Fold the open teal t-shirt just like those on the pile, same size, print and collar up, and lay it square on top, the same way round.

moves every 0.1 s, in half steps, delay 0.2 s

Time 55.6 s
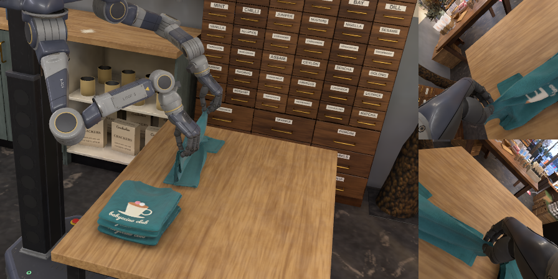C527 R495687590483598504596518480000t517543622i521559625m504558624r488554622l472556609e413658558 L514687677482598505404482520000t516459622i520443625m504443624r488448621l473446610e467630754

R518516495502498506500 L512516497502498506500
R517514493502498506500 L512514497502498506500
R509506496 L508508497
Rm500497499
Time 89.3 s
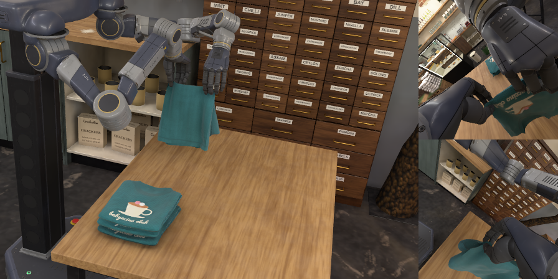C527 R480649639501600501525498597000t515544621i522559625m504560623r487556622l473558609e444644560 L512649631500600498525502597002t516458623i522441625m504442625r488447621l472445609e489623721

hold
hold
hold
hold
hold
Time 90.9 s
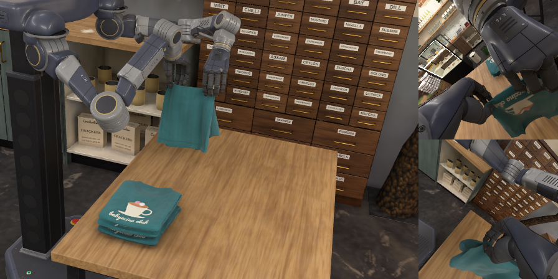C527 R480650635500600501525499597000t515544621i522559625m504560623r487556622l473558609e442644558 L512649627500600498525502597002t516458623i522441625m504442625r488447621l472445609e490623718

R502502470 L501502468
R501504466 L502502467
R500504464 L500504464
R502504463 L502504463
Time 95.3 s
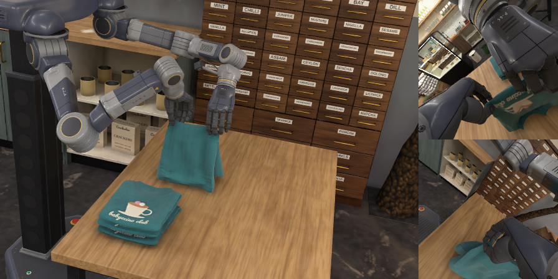C527 R485668601500600501526499597000t515544621i522559625m504560623r487556622l473558609e422657549 L517668592500600499525501597002t516458623i522441625m504442625r488447621l472445609e488626682

R503522519e503506505 L503522522e503508515
R504522521 L503522522
R504524521500500500500 L503522522
R503524522 L503524522
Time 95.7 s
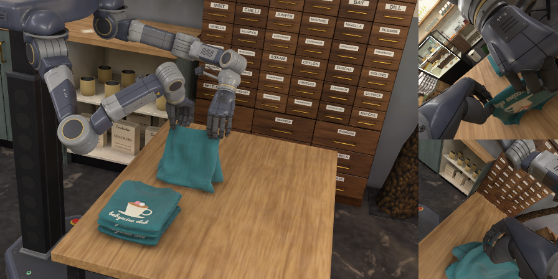C527 R486674604500600501526499597000t515544621i522559625m504560623r487556622l473558609e422660550 L518673596500600499525501597002t516458623i522441625m504442625r488447621l472445609e488629686

R503524522 L504524524
R504524524 L503524522
R504526524 L504526524
R504524521 L504522524
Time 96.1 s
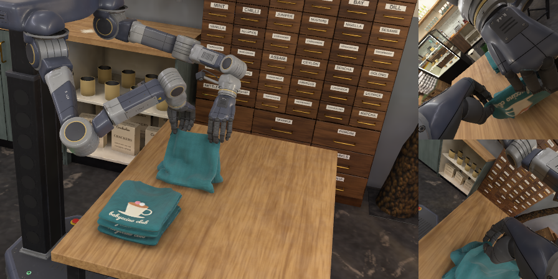C527 R487679609500600501526499597000t515544621i522559625m504560623r487556622l473558609e422662553 L519679601500600499525501597002t516458623i522441625m504442625r488447621l472445609e489633691

R503514515 L502512513
R499502506 L501502504
hold
hold
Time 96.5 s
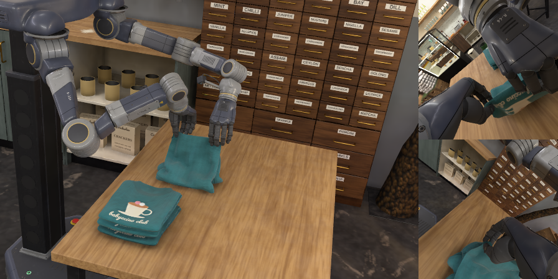C527 R488684613500600501526499597000t515544621i522559625m504560623r487556622l473558609e423665555 L520683604500600499525501597002t516458623i522441625m504442625r488447621l472445609e489636694

hold
hold
hold
R500500507 L498500508
R502500513 L500500514
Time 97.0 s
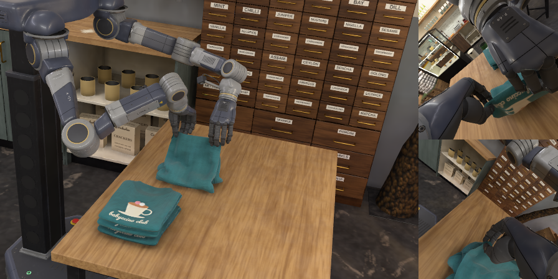C527 R488684613500600501526499597000t515544621i522559625m504560623r487556622l473558609e423665555 L520683604500600499525501597002t516458623i522441625m504442625r488447621l472445609e488636694

R502502518 L502502518
R503502519 L503502519
R503502519 L503502519
R503504519 L502502521
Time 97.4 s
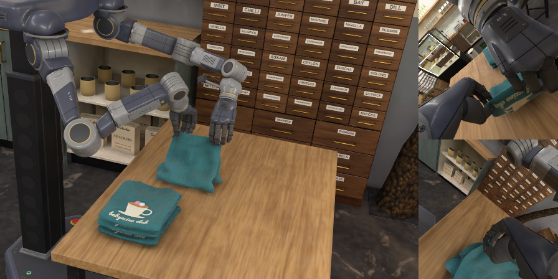C527 R489684615500600501526499597000t515544621i522559625m504559623r487556622l473558609e424665556 L521683607500600499525501597002t516458623i522441625m504442625r488447621l472445609e489637696

R503504522 L503504522e502498513
R504504524 L504504524
R504506524 L504504524
R504508524 L505506526
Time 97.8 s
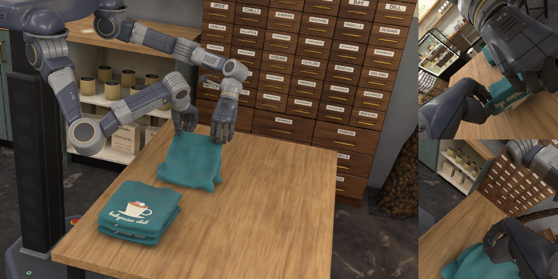C527 R490685620500600501526499597000t515544621i522559625m504559623r487556622l473558609e426665558 L522684611500600499525501597002t516458623i522441625m504442625r488447621l472445609e489637700

R505506526e514496507 L505506526
R506506527e514496507 L503508527
R506508527e514498510 L503508527
R505510526 L506510527
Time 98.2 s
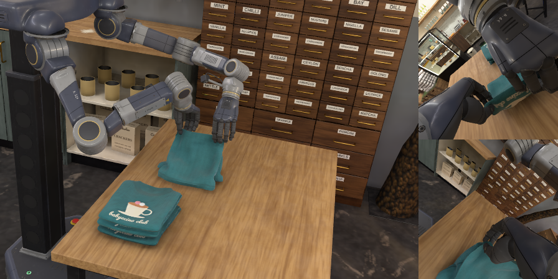C527 R492687625500600501526499597000t515544621i522559625m504559623r487556622l473558609e428665560 L524686617500600499525501597002t516458623i522441625m504442625r488447621l472445609e489639704

R503510527 L506510527
R504512528 L504510528
R506514527 L504512528
R505516526 L506516527
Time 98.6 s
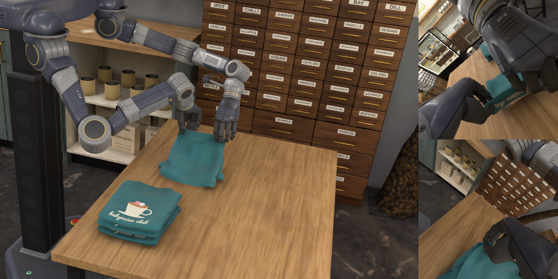C527 R493689631500600501526499597000t515544621i522559625m504559623r487556622l473558609e431665562 L525689623500600499525501597002t516458623i522441625m504442625r488447621l472445609e488641708

R505516526 L505516526
R504514524 L504514524e499502510
R501508516 L501508516
hold
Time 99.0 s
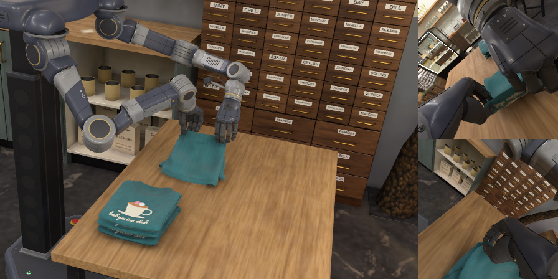C527 R495693637500600501526499597000t515544621i522559625m504559623r487556622l473558609e433666565 L527692629500600499525502597002t516458623i522441625m504442625r488447621l472445609e487643712

L497498499
hold
hold
hold
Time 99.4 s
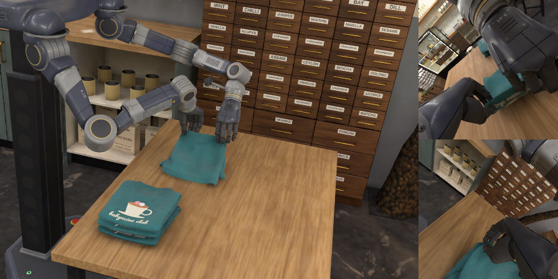C527 R495694638500600501526499597000t515544621i522559625m504559623r487556622l473558609e433666567 L527693630500600499525501597002t516458623i522441625m504442625r488447621l472445609e487643713

R499498498 L499498498
hold
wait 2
R499504506 L498504504
R499510510498500501500 L499508510498500501500
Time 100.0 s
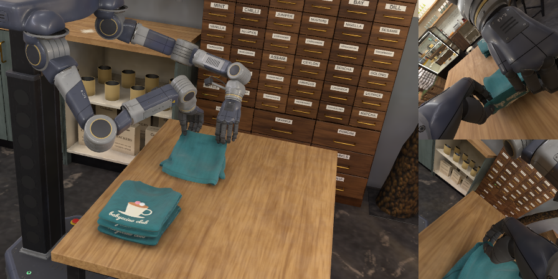C527 R495694638500600501526499597000t515544621i522559625m504559623r487556622l473558609e433666566 L527693630500600499525501597002t516458623i522441625m504442625r488447621l472445609e487643713

R502514513497500502500 L501512516496500501500
R503514515496500501500 L502516518496500501500
R502516518494500502500 L502518518496500501500
R503520519494500502500 L502518518494500502500
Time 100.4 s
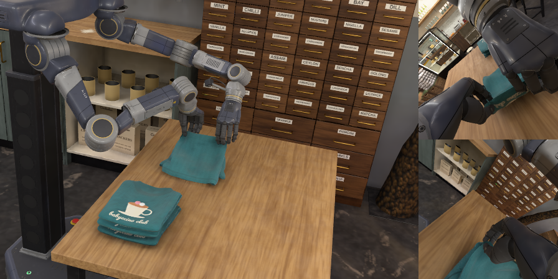C527 R496696640499600500526500597000t515544621i522559625m504559623r487556622l473558609e434666568 L528695631499600497525503597002t516458623i522441625m504442625r488447621l472445609e486645714

R503522519493500500500 L503520519494500502500
R502522521493500500500 L503522519494500502500
R502522518492500503500 L502522518492500503500
R503522515492500503500 L502522518492500503500
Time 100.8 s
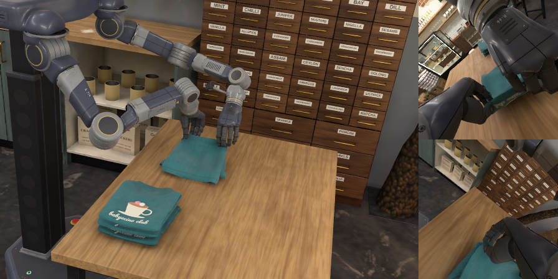C527 R497700644498600495526505596000t515544621i522559625m504559623r487556622l473558609e437665571 L529699635498600493525507596002t516458623i522441626m504442625r488447621l472445609e484648717

R503520515491500501500 L501522516492500503500
R502518513493500500500 L502518513491500501500
R501516512494500502500 L501516512493500500500t501483493
R499512510494500502500t502513495 L499512510494500502500
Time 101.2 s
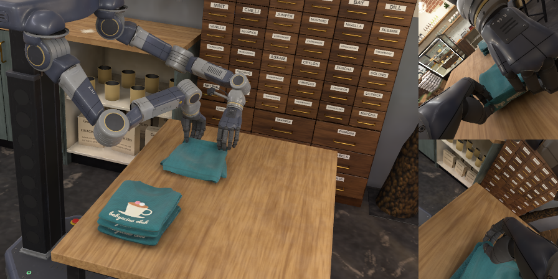C527 R498705647497599488526512596000t515544621i522559625m504559623r487556622l473558609e441664575 L530705639496599487525514596002t516458623i522441626m504442625r488447621l472445609e482652718

R499506506t501505498i499495498m500501500r500504500l500504500 L499506506t500491496i499508497m500501498r500496501l500496500
Rt500490502i499504500m500507501r500509500l499510500 Lt499507500i499497499m500494499r500488501l500489500
Rt500480503i499511501m500510502l500510500 L497498499t499517502i499490500m500489500r500484500l500484500
Rt500479503i500512501r500510500l500509500 Lt499519502i500489500m500489501l499488500
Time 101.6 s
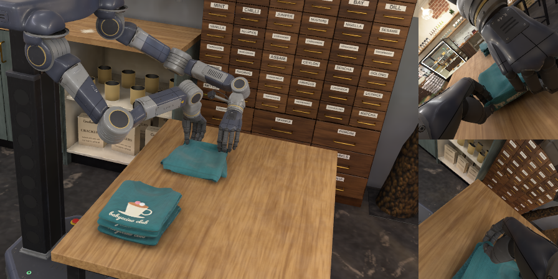C527 R498708649496599484525516595000t515544621i522559625m504560624r487557622l473559609e442664578 L530708641495598482525519595002t516458623i522440626m504441625r488446622l472445609e481655719

Ri500508501m500505501r500508500l501507500 Lm500494500r500493499l501492500
Rt500495500i500502500m500502500 Lt500505500m500498500r500497500
Rt500499500r500502500l500502500
hold
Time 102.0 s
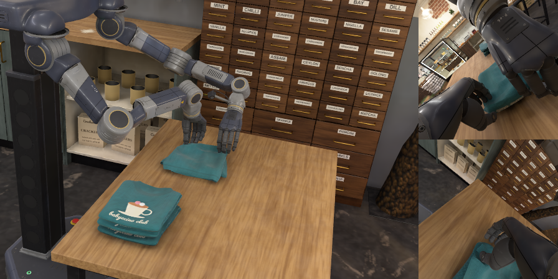C527 R498708649496599484525516595030t515524624i521570626m504570625r487569622l472571609e442664578 L530708641495598482525519595031t515476624i521430625m504430625r488430621l472429610e481655719

hold
R498498501t500496500i500504500m500504500r500504500l500504500 Lt500504500i500496500m500495500r500496500l500495500
R499492503502500499500t500494500i500506500m500506500r500506500l500506500e506492498 L498490504502500499500t500506500i500495500m500494500r500494500l500494500
R500484507504500499500 L500482507506500498500
R500476507506500498500 L501476509508500497500i500498500e511478505
R500468507508500497500 L500470507508500497500e512474507
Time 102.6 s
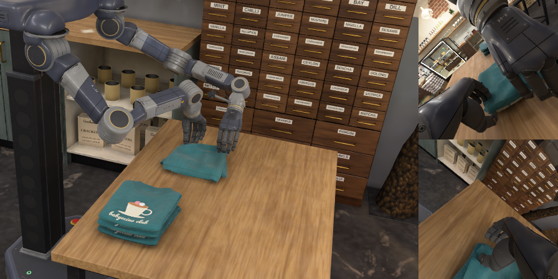C527 R498708650496599485525516595038t515520624i521574626m504574625r487574622l472576609e443663577 L530707641495598483525518595039t515480624i521426625m504426625r488425622l473423610e481655719

R501462504511500498500 L499462506508500497500
R497458502511500498500 L496458501509500499500
R497456499508500497500 L497456499509500499500
R499454498508500497500 L497452499508500497500
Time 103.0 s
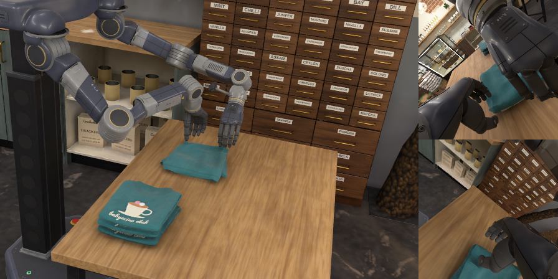C527 R499701651497600491526509596043t515517624i521576625m504576625r487577622l472579609e443662577 L531701643497599489525512596044t515483624i521424625m504424625r488423622l473421610e483650721

R497454499508500497500 L497452499508500497500
R497454499506500498500 L497454499508500497500
R497460499504500499500 L496458498506500498500e511472495
R497464499504500499500 L497464499504500499500e509472496
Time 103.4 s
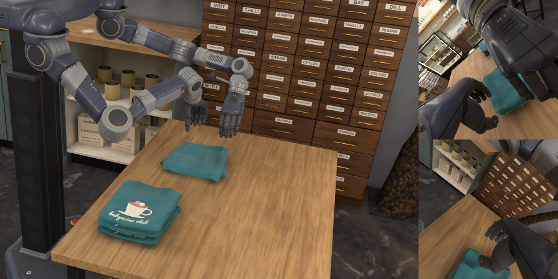C527 R499691652499600498526503597043t515517624i521576625m504576625r487577622l472579609e443661575 L531691644499600495525505597044t515483624i521424625m504424625r488423622l473421610e485644722

R497472499504500499500 L497472499
R497478499 L497478499
L497488499502500499500
R498496501
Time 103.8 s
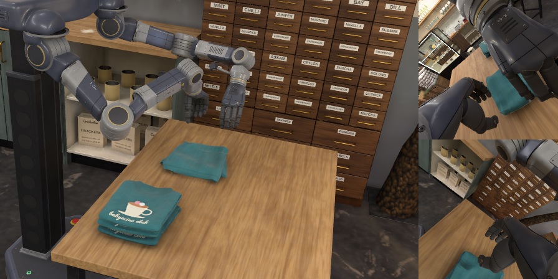C527 R499684652500600501526499597043t515517624i521576625m504576625r487577622l472579609e444659574 L531683644499600499525502597044t515483624i521424625m504424625r488423622l473421610e486639722

hold
hold
R497498499 L497498499 B500499500
B501491500
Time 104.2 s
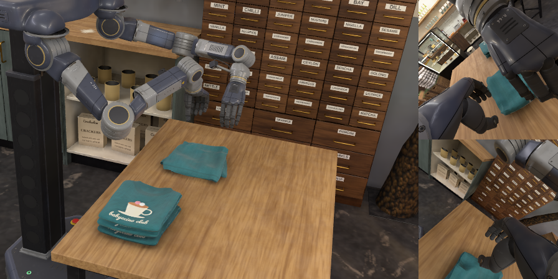C527 R499682652500600501526499597043t515517624i521576625m504576625r487577622l472579609e444658574 L531681644500600499525501597044t515483624i521424625m504424625r488423622l473421610e487638722

B503476500
B505462501
B506455501
B506456500
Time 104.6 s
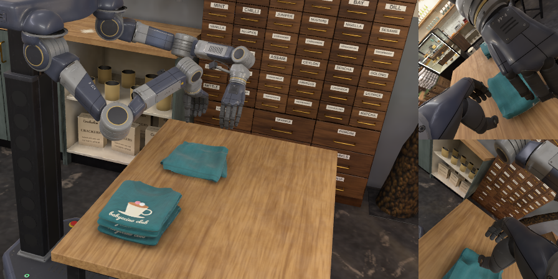C527 R498682647500600500526500597044t515517624i521576625m504576625r487577622l472579609e444658569 L530681638500600498525502597044t515483624i521424625m504424625r488423622l473421610e486638717

B504466500
B502482500
hold
hold
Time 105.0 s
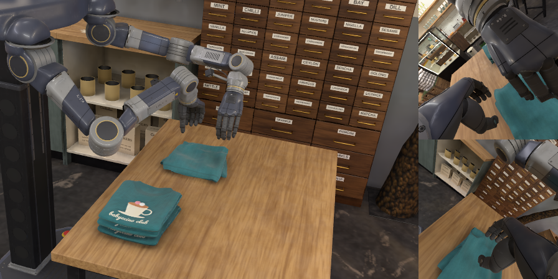C527 R495682626500600502526498597044t515517624i521576625m504576625r487577622l472579609e441658551 L527681617500600500525500597044t515483624i521424625m504424625r488423622l473421610e483638699

hold
hold
hold
hold
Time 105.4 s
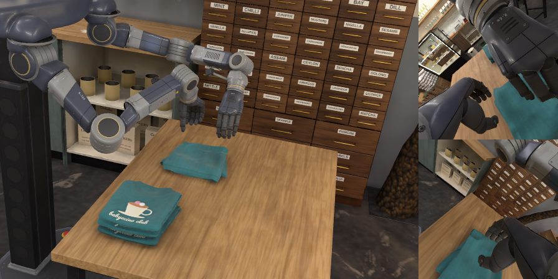C527 R495682629500600501525499597044t515517624i521576625m504576625r487577622l472579609e441658550 L527681621500600499525501597044t515483624i521424625m504424625r488423622l473421610e483638698

hold
hold
hold
R497498499 L497498499t500499500m500501500r500501500l500499500
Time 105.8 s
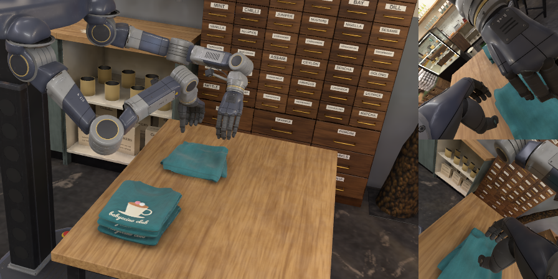C527 R495682628500600501526499597044t515517624i521576625m504576625r487577622l472579609e441658550 L527681619500600499525501597044t515483624i521424625m504424625r488423622l473421610e483638698

R494496492500504500500 L496498491t500495500i500505500m500505500r500505500l500503500
R491492482500510500500 L495500482
R489492476500514500500 L493500476t500496500i500505500m500505500r500505500
R488492474500516500500 L491500472t500496500i500503500m500504500r500504500l500503500
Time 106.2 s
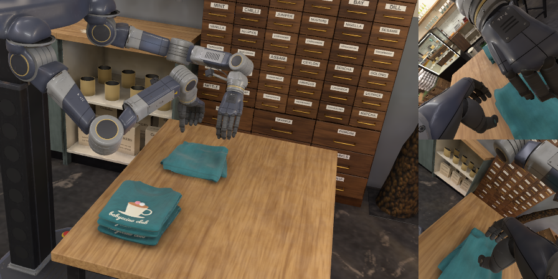C527 R495682627500600501528499596044t515517624i521576625m504576625r487577622l472579609e441658550 L527681618500600499525501597038t515480624i521427625m504426625r488426622l473423610e483638698

R486490471500516500500 L491502472t500499500i500501500m500501500l500505500
R485488467500518500500 L492504469t500491498i500505499m500502499
R484488465500522500500 L493506468t500498500i500501500m500501500
R482488462500524500500 L492508467t500492499i500504500m500503500
